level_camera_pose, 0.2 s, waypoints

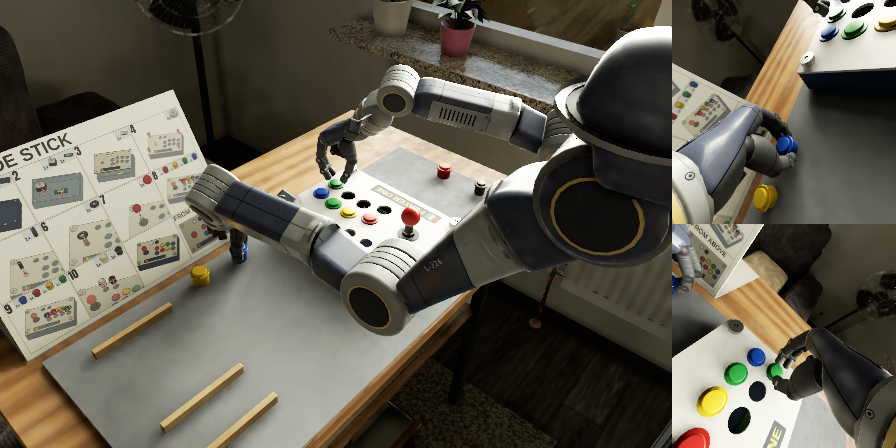R 12 625 953, 0 100 0, -83 0 56, 17, tips 15 30 124, 24 61 125, 6 63 125, -10 40 66, -21 39 59. L -166 682 780, 0 100 0, 13 0 -99, 23, tips 15 -28 124, 23 -66 125, 6 -66 125, -10 -40 60, -21 -40 55. Base. Camera 715, 1 62 78, 100 -2 0
R503656488500600500417500556017t500500500i500500500m500500500r500500500l500500500 L459670445500600500513500401023t500500500i500500500m500500500r500500500l500500500 B500500500

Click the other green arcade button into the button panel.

R503657488500600500417500556014t500502500i500499500m500499500l501500501 L459667445500600500513500401008t500490498i499504499m500504499r500499497l500499499 B500500499
